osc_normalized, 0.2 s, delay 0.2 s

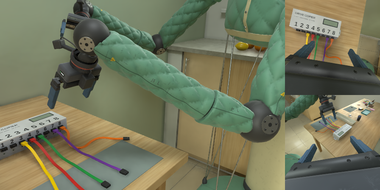R 786 -121 270, 14 87 -47, 97 -2 25, 110. L 819 208 141, 31 -39 -87, -79 -62 0, 110. Camera 786 938 402, -23 -92 -33, -97 23 2

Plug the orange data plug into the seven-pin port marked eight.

done
